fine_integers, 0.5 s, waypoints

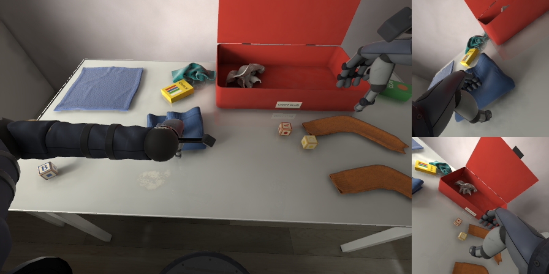R 482 -264 263, 0 0 -100, 100 10 0, 60, tips 15 9 125, 21 84 125, 4 84 125, -13 84 122, -28 87 109. L 487 131 20, 14 2 -99, -98 -15 -14, 66, tips 15 -6 124, 21 -87 125, 4 -87 125, -13 -88 122, -28 -90 109. Base. Head 6 52. Camera 125 8 531, 61 6 -79, 10 -99 0
48199,-26376,26251,-21069,-23268,-20,6031,1475,906,12462,2089,8428,12530,401,8445,12544,-1258,8438,12154,-2767,8662,10932,48698,13085,2010,-22972,19712,-1389,6604,1482,-609,12401,2107,-8702,12526,391,-8723,12521,-1266,-8770,12156,-2805,-8955,10893,0,0,0,1033,9085

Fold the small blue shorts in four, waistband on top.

48200,-26354,26223,-21069,-23267,-17,6044,1481,909,12464,2082,8389,12529,405,8475,12542,-1255,8457,12155,-2754,8566,10925,48683,13118,1678,-22965,19740,-1353,4969,1530,-2148,12339,2106,-7937,12525,390,-8368,12521,-1266,-8169,12156,-2705,-8355,10893,0,0,1,1026,9059
